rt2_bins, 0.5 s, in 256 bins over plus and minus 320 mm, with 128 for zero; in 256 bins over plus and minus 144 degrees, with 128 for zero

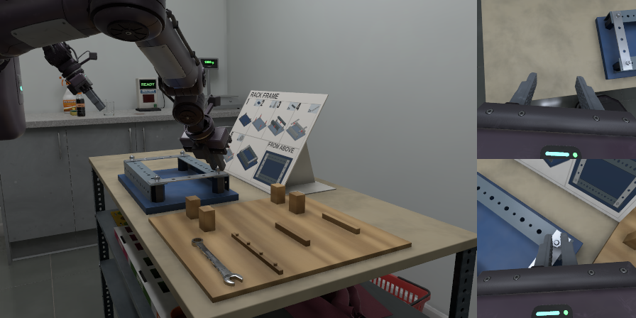R 563 -85 91, 50 41 -77, 64 -77 1, 12. L 358 433 218, 56 -11 -82, -20 -98 0, 60. Base. Camera 168 -979 309, 44 87 -20, 89 -45 -1

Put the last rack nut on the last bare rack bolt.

0 128 128 127 128 128 128 199 128 128 128 128 128 128 115 128 128 128
